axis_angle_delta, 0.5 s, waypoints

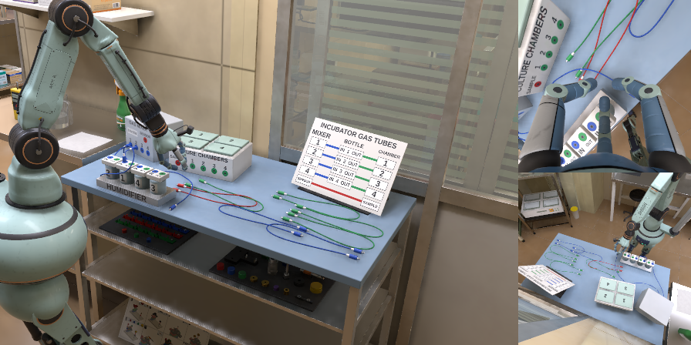R 436 -102 147, 47 -9 -88, -84 -36 -42, 26, tips 0 -21 146, 18 10 147, -19 11 146. Base. Camera -603 -1427 897, 67 62 -42, 69 -72 5

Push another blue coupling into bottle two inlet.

position: -3.6 -3.4 -4.6; rotation: 0.93 0.28 0.23 7.4; gripper: 1.3; thumb: 0.0 0.4 -0.1; index: -0.5 -0.2 -0.2; middle: 0.4 -0.2 -0.1
